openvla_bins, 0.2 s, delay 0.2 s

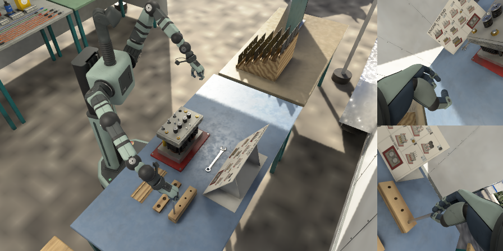R -72 329 1364, 4 68 73, 95 19 -24, 1, tips 14 31 104, 19 43 104, 5 46 105, -8 34 51. L 54 -284 1815, 2 68 74, -82 -41 40, 14, tips 14 -21 90, 14 -59 91, 5 -36 62, -8 -34 56. Base. Camera 1428, -1 -68 -74

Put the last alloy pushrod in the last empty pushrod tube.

128 124 124 128 128 128 0 128 128 128 128 128 128 128 128 128 128 129 127 128 128 128 128 128 128 43 128 128 128 128 128 128 128 128 128 128 128 128 128 128 128
